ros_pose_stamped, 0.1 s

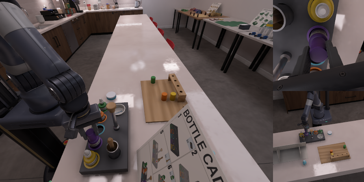R 352 -227 99, -1 0 -100, -93 -37 1, 31. Base. Camera 527 -490 508, 2 77 -63, 100 -6 -4
pose: {position: {x: 0.3524, y: -0.2275, z: 0.0993}, orientation: {x: 0.829, y: -0.560, z: -0.001, w: 0.003}}
gripper: {position: 0.0305}
base: {forward: 0.0000, left: 0.0000, turn_left: 0.000}

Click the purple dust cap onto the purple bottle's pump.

pose: {position: {x: 0.3520, y: -0.2265, z: 0.0954}, orientation: {x: 0.829, y: -0.560, z: -0.002, w: 0.002}}
gripper: {position: 0.0000}
base: {forward: 0.0000, left: 0.0001, turn_left: 0.000}
